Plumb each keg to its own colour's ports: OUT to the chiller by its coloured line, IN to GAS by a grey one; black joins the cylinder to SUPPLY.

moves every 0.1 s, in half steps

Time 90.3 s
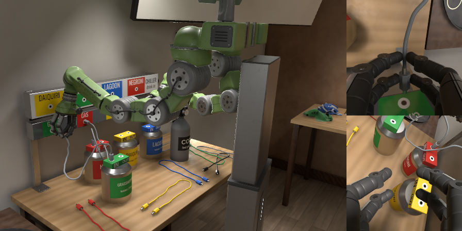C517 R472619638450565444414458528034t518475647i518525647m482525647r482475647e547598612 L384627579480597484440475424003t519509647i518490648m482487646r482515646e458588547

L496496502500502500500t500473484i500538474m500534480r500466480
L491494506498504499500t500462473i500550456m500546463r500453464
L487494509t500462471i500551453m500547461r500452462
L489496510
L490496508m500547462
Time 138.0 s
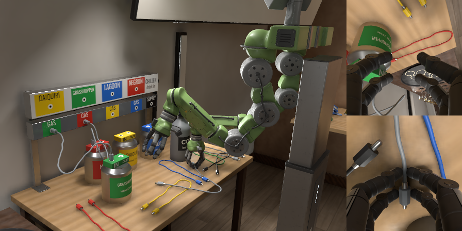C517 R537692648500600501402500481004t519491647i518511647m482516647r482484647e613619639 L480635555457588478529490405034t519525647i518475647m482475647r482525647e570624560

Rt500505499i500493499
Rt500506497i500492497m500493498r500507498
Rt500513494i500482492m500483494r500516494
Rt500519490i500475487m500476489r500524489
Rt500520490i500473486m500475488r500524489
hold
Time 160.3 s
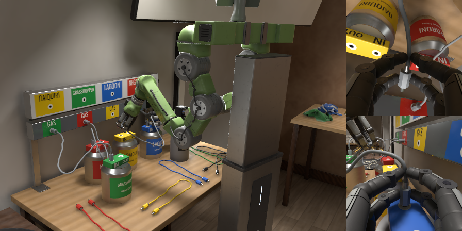C517 R473640681419497441441493581001t518493647i518511647m482514646r482488646e570611664 L446631619457589517469503405002t518515647i518497645m482487646r482515647e520623571

R503528499
R503530499
R501526498
R501530498
R501534498
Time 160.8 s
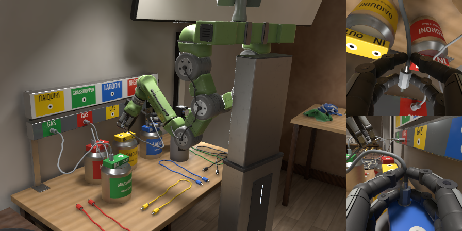C517 R473641681419496441442492581001t518493647i518511647m482514646r482487646e569611666 L446630619457589517469503405002t518515647i518497645m482487646r482515647e520623571

R501536498
hold
R501536498
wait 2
R496498502t500537473i500450458m500452463r500547464
R498492499t500534476i500453463m500455467r500544468
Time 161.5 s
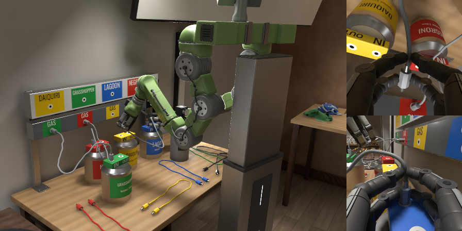C517 R473641681419497441441493581001t518493647i518511647m482514646r482488646e569611665 L446630619457589517469503405002t518515647i518497645m482487646r482515647e520623571

R500494500t500524484i500463475m500464478r500534479
Rt500504495i500488492m500487493r500512494
Rt500488500i500507499m500505500r500495501
Rt500487500i500511499m500507500r500493500
Rt500486502i500513501m500507501r500493501
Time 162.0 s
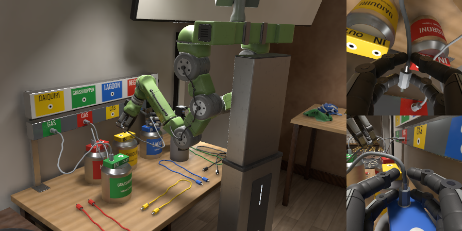C517 R473640681419498441441494581015t518484646i518515646m482517646r482483646e570612664 L445631619457589517469503405002t518515647i518497645m482487646r482515647e520623571

Rt500495501i500507501
R501500498i500502500m500501500r500498500
Rt500502500i500499500r500501500
Rr500501500
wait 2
R510496506t500495499i500505500m500504500r500495500 L504498505501502498500
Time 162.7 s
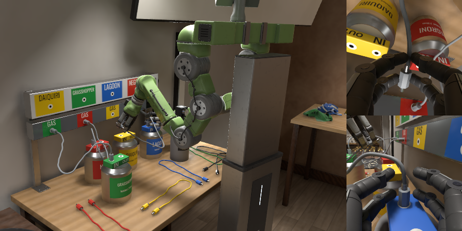C517 R473640681419498441441494581025t518480647i518520646m482521647r482480647e570611664 L445631619457589517469503405002t518515647i518498644m482487646r482515647e520623571

R520492517 L506496513502504497500
R535482534i500504500 L509492527503506495500i500520490
R546468550499498502500t500499500m500502500 L512490541504508493500
R547444560 L516486553505512492500
R546424562 L520482558506514490500
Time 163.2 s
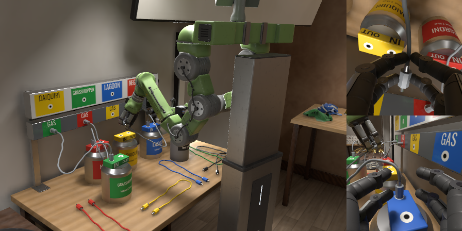C517 R482633692420497441441494580034t518475646i518525646m482525647r482475647e573609668 L448629628463590522463507407002t518516647i518498644m482487646r482515647e515621575

R552418561504502500500 L522480559505514489500
R562426555513504499500 L523480557505514489500
R580450550528508496500 L524480555505514489500
R596472546541512495500 L526478556503514488500
R604490542549514490500 L526478556503514488500
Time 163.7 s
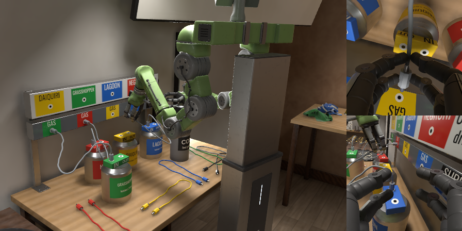C517 R500618707416510447446480582034t518475646i518525646m482525647r482475647e582606669 L454624645476593528453515413002t518516647i518498644m482487646r482515647e509616583

R606500538552516485500 L523478557501514487500
R607506536551516483500 L523480557501514487500
R604510537552518478500 L523480557499514487500
R601516542550518473500 L522482559499514487500
R595522548545516467500 L520482558498512485500
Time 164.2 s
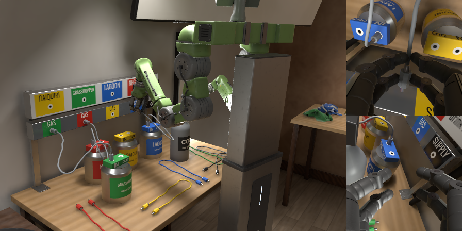C517 R525620718414541471453454575034t518475646i518525646m482525647r482475647e593607660 L460619659490595530445519419002t518516647i518498644m482487646r482515647e503607594

R582532558538512462500 L522482556498510485500
R568544564534508457500 L522480556495510485500
R556554554531502454500 L525484558495510485500
R550560534530498448500 L524490555495510485500
R548556499531494446500 L517512544497508489500
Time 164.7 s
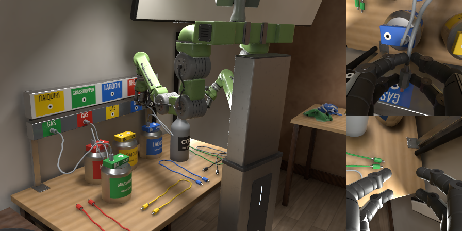C517 R545632733434575496440451562034t518475646i518525646m482525647r482475647e594607662 L466615675506597525441524423002t518516647i518498644m482487646r482515647e498595606

R546546468530488448500 L509534534500504493500
R545530448527486453500 L503546521
R541518446524488458500 L501542513
R532508456516490470500 L500532507
R520504472509492482500 L500520504
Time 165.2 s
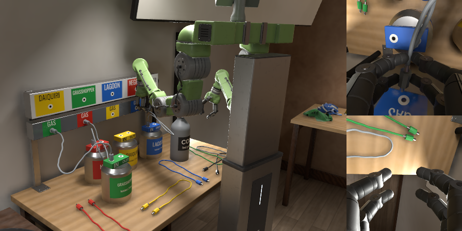C517 R559642724472595514416468544034t518475646i518525646m482525647r482475647e594613647 L468625684511596524440526425002t518516647i518498644m482487646r482515647e496602611

R510502488504496490500 L501510503
hold
hold
R499498497
hold
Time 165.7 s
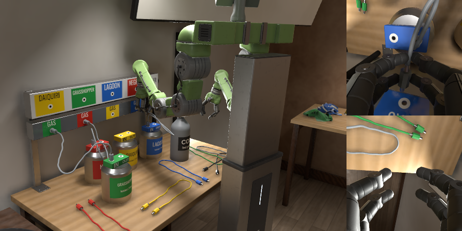C517 R560642723475596515414471542034t518475646i518525646m482525647r482475647e594613645 L468627685511596524440526425002t518516647i518498644m482487646r482515647e496603611

hold
R500498496 L499498494
R498498496
hold
hold
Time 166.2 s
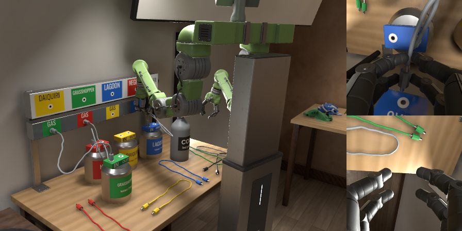C517 R560642723475596515414471542034t518475646i518525646m482525647r482475647e594613645 L468626684511596524440526425002t518516647i518498644m482487646r482515647e496603611

hold
hold
hold
hold
hold
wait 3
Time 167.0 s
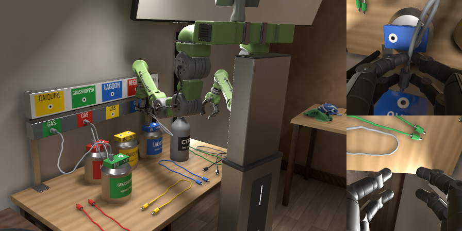C517 R560642723475596515414471542034t518475646i518525646m482525647r482475647e594613645 L468626684511596524440526425001t518516647i518499644m482487646r482515647e496603611

L496498502499494497500t500478490i500524486m500527486r500470485
L490498508498488496500t500467481i500537471m500541472r500456470
L488496511498484496500t500461473i500543460m500548461r500450459
L489496510498484496500i500544459m500548461r500449459e491490511
L489496510e491490511
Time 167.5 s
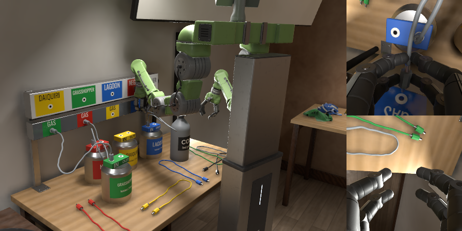C517 R560642723475596515414471542034t518475646i518525646m482525647r482475647e594613645 L466626686512596524447526419000t518515647i518499644m482488645r482515646e494601613

L487498509e491492511
L489498507e492496509
L489498507e493494507
L491498506
L491498506
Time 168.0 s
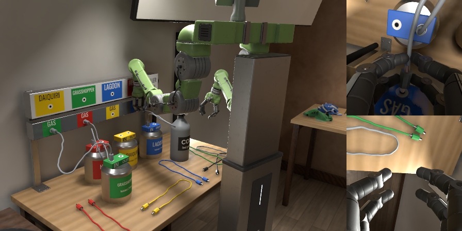C517 R560642723475596515414471542034t518475646i518525646m482525647r482475647e594613645 L463626689512597523450526418000t519515646i518499644m482488645r482515646e492599616

L491498506
L491498504503498499500
L492498502
hold
R498500499
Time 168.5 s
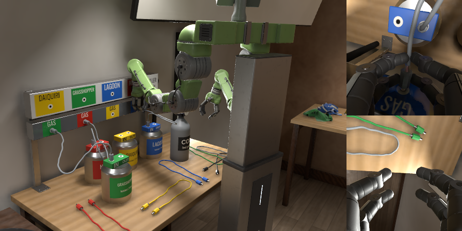C517 R560642723475596515414471542034t518475646i518525646m482525647r482475647e594613645 L462626690512596524450527418000t519515646i518499644m482489645r482515646e491599616

hold
hold
L494498501
L490498505i500544460
L483496508
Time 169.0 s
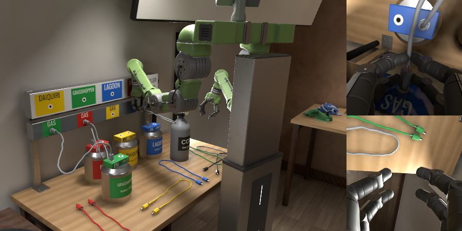C517 R560642723475596515414471542034t518475646i518525646m482525647r482475647e594613645 L461626691512596524450527418000t519515646i518499644m482489645r482515646e491599617

L482496510
L479496511
L479496511
L478498512
L480498509
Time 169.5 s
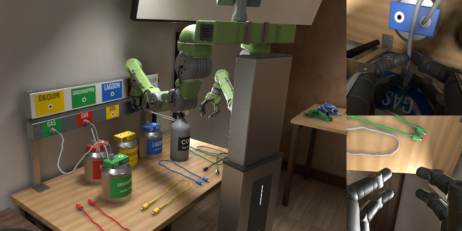C517 R561642722475596515414471542034t518475646i518525646m482525647r482475647e594613645 L460626692513596524451527417000t519515646i518499643m482489645r482515647e489597618

L479498511
L478498512
L475498513r500448458
hold
hold
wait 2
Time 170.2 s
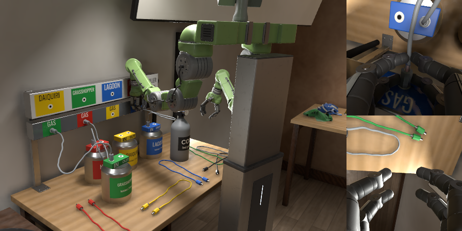C517 R561641722475596515414471542034t518475646i518525646m482525647r482475647e594613645 L460626692513596524451527417000t519515646i518499643m482489645r482515647e489597619

L491502504501500503500t500464476i500542464m500544465r500450462
L488498504t500469482i500537473m500538474r500456471
Lt500473485i500532478m500534479r500461476
L488498504502500504500t500476487i500528482m500530482r500464480
Lt500478489i500526485m500527485r500467483
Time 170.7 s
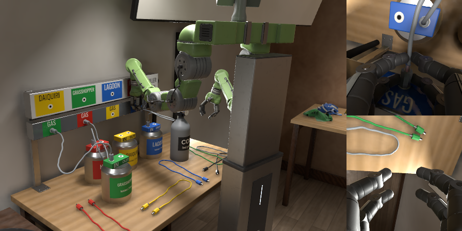C517 R561642722475596515414471542034t518475646i518525646m482525647r482475647e594613645 L460626692513596524450527417000t519515647i518499643m482489645r482516647e489597618

Lt500479490i500524486m500525486r500469484
Lt500480491i500522488m500524488r500470485
L489500503t500481491i500521489m500522489r500471486
L494500499i500520489r500472486
L498500496t500483492i500518491m500520490r500474488
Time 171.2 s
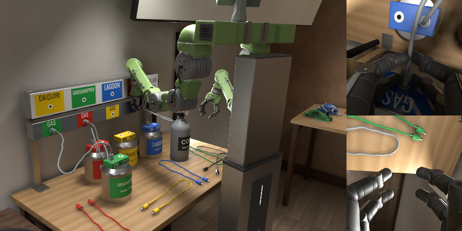C517 R560642723475596515414471542034t518475646i518525646m482525647r482475647e594613645 L460626692512596524450527417000t519516647i518500644m482489646r482516647e490598618

Lt500490495i500504497m500510495r500484493
Lt500500499i500487502m500497500r500498498
Lt500504500i500480504m500492501r500504500
Lt500505500i500478505m500492501r500505500
Li500487502m500493501r500505500
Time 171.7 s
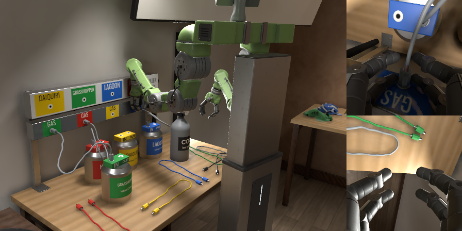C517 R560642723475596515414471542034t518475646i518525646m482525647r482475647e594613645 L460626692512596524450527418021t519519647i518483647m482483646r482519647e490598618

Li500496500m500494501r500502500
Lm500494501
Li500501500m500495500r500499500
Li500501500
hold
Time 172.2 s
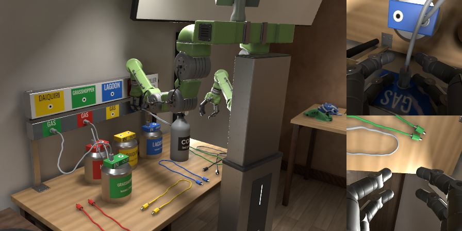C517 R560642723475596515414471542034t518475646i518525646m482525647r482475647e594613645 L460626692512596525450527418026t519521647i518479647m482478647r482521647e490598617

hold
R502504501498504499500 L499486494t500504500i500496500m500493500r500505500
R501508506497510501500 L500472488498500499500
R503516511494520501500 L508452476m500494500r500504500
R507522516491528499500 L514438459500498500500m500498500
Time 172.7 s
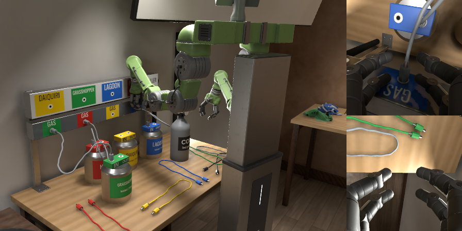C517 R560644724476596514418472550034t518475646i518525646m482525647r482475647e594613646 L460620689512596524450527418033t519525647i518476647m482471646r482525647e490595617

R508530521489536498500 L511440434506482501500m500502500
R510534525489540498500 L503452412513464501500m500504500
R510534525489542498500 L492464403518452502500
R510534525491542499500 L481472403521446501500
R509536527491544499500 L477476405522442499500
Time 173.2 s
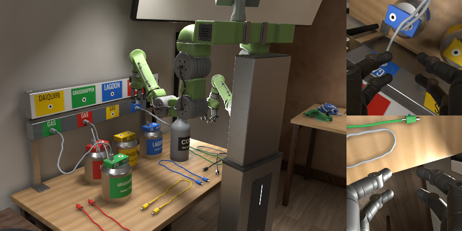C517 R563653731482598511441480578034t518475646i518525646m482525647r482475647e593613652 L459608668499592539478538410034t519525647i518475647m482474646r482525647e497600599

R508536529490544496500 L477476408522442499500
R508536529490542496500 L477476408521440497500
R510536530492542495500 L477476408521440497500
R511536528492542495500 L477478408522440495500
R509536527492542495500 L478478411522442495500
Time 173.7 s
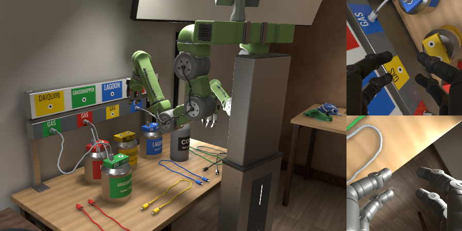C517 R565664740490599507476491597034t518475646i518525646m482525647r482475647e590612661 L452601645476583551526556422034t519525647i518475647m482475646r482525647e503611584

R509536527493544496500 L478478411521442492500
R510536530494544494500 L477480412521440492500
R510536530493542493500 L479480413523440493500
R509534527493542493500 L482480416525442494500
R508530524496538495500 L488480422525448494500
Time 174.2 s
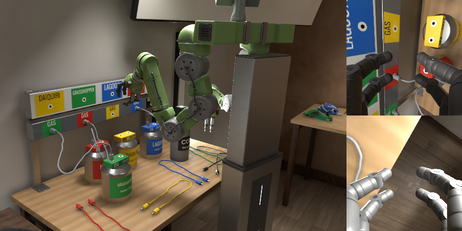C517 R568673747497600502511498599034t518475646i518525646m482525647r482475647e588609671 L447596625456574550560566455034t519525647i518475647m482475646r482525647e507618576

R509524520499532494500 L493482432521456497500
R507516511499522494500 L496488450514468497500
R503508507499514497500 L499494468508480498500
R501502503 L500496486504490498500
R502498501500502500500
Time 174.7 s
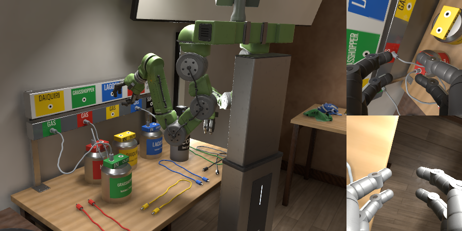C517 R569678751501600500534500594034t518475646i518525646m482525647r482475647e587608676 L445592611443568546571569486034t519525647i518475647m482475646r482525647e509620574

R501498498 Le545480485
L500500496
L500500496
B499500500
B494504496
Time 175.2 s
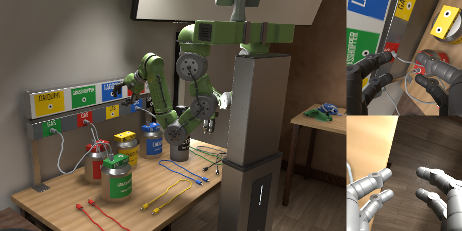C517 R569678751501600500534500594034t518475646i518525646m482525647r482475647e587608676 L445592611443569545571569486034t519525647i518475647m482475646r482525647e509620574

B484511489
B473519482
L501498484502500501500 B463526476
B456532471
B451536468
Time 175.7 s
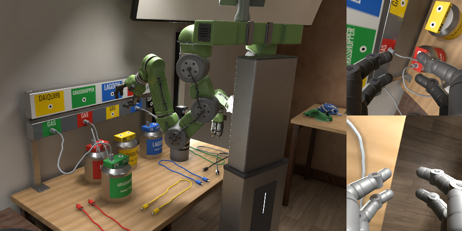C517 R582678732501600499541500591034t518475646i518525646m482525647r482475647e595608656 L448592602446569549570569480034t519525647i518475647m482475646r482525647e509620559

B450537467
B450536467
B454533469
B461528473
B469522478
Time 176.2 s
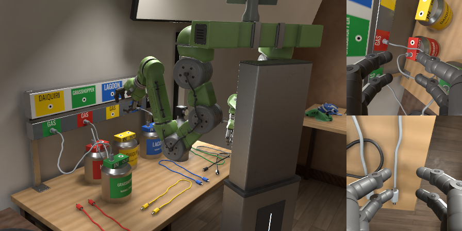C517 R598678701501600500550500587034t518475646i518525646m482525647r482475647e603607622 L451592585452568555567569473034t519525647i518475647m482475646r482525647e507620536

B479515486
B490507493
hold
hold
hold
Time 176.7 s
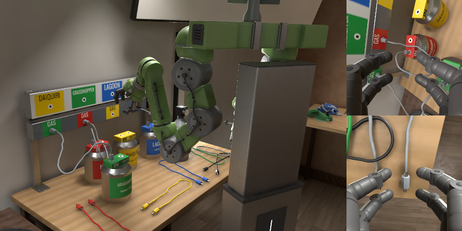C517 R603678691501600500553500585034t518475646i518525646m482525647r482475647e605608615 L451592581454568557566569471034t519525647i518475647m482475646r482525647e506620531

hold
hold
hold
hold
hold
